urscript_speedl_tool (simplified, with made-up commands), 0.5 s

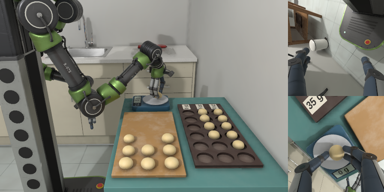R 62 424 1080, 0 100 0, -52 0 -85, 32, tips 0 -25 145, 12 25 146, -12 25 146. L -308 638 1164, 20 76 -62, -24 65 72, 126, tips 0 75 145, 12 -74 147, -12 -74 147. Base. Camera 1351, -1 38 93, 100 2 0

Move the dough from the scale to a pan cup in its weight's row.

right: speedl(in_tool([0.193, 0.111, -0.006, 0.00, 0.01, 0.00]), a=5)
right: rq_move(224)
right: set_thumb([0.000, 0.004, -0.002])
right: set_index([0.000, -0.003, 0.000])
right: set_middle([0.000, -0.002, 0.000])
left: speedl(in_tool([0.000, -0.001, 0.000, 0.00, 0.00, 0.00]), a=5)
left: rq_move(0)
left: set_thumb([0.000, 0.000, 0.000])
left: set_index([0.000, 0.000, 0.000])
left: set_middle([0.000, 0.000, 0.000])
set_base([0.000, 0.000, 0.000])
